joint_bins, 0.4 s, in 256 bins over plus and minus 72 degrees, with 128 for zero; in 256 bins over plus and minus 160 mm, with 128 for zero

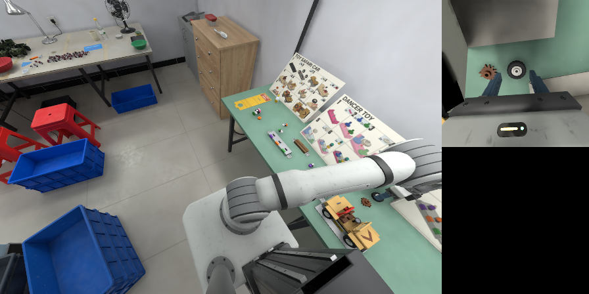R joints 108 64 60 0 55 -101, -158 -671 45, 0 -1 -100, -12 -99 1, 61. Torso joints 537. Base. Camera -12 120 757, 51 -24 -83, -42 -91 0

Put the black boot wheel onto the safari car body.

128 132 126 128 126 128 140 128 128 128 128
